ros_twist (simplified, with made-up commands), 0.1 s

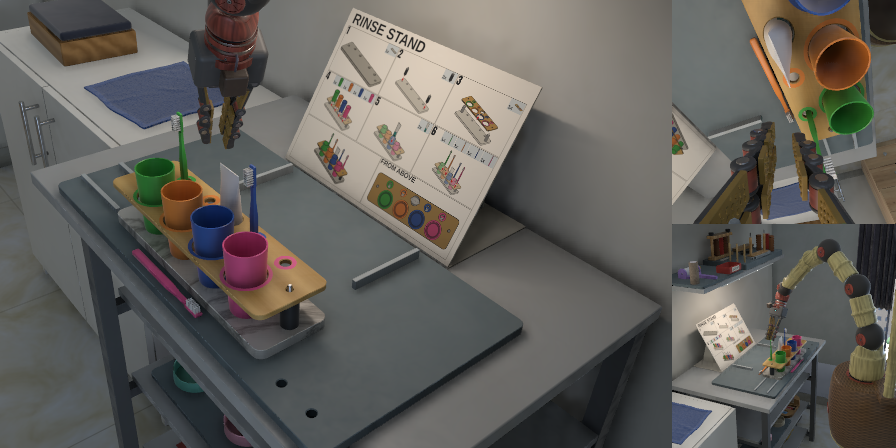R 498 -366 1026, 25 36 -90, -77 63 3, 18. Base. Camera -259 -968 1519, 73 39 -56, 49 -87 5

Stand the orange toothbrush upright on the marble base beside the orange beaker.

twist: {linear: {x: 0.140, y: 0.005, z: -0.190}, angular: {x: -0.77, y: 0.77, z: 0.83}}
gripper: {position: 0.018}
cmd_vel: {linear: {x: 0.000, y: 0.000}, angular: {z: 0.00}}
